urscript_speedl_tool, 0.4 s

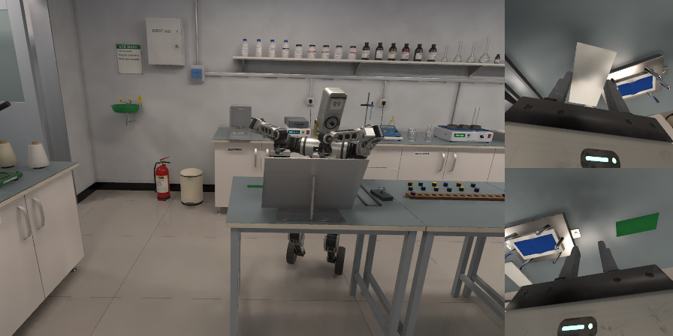R 159 509 1629, 0 100 0, -100 0 -1, 34. L 378 504 1533, 0 100 -1, -83 1 55, 59. Base. Camera 605, 1 29 96, 100 -3 0

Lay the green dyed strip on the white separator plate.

speedl(in_tool([-0.013, 0.206, 0.018, 0.01, 0.00, 0.02]), a=5) # right
rq_move(168) # right
speedl(in_tool([-0.027, 0.180, 0.006, -0.02, -0.01, 1.41]), a=5) # left
rq_move(139) # left
set_base([0.000, 0.000, 0.000])
